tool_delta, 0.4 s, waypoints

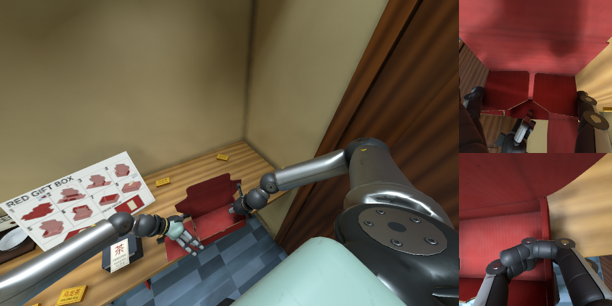R 28 718 398, -31 90 31, 89 16 43, 7, tips 0 5 134, 23 -22 97, 0 30 149, -23 31 147. L -158 727 317, 61 74 28, -42 0 91, 126, tips 0 71 147, 23 -103 129, 0 -83 143, -23 -103 128. Base. Camera 1548, 0 66 75, 100 0 0

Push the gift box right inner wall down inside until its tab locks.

R502500496509500504494t500512490i500500500m500496497r500487496 L502499501500500500495t500490504i500500500m499517506r500500500 B500500500
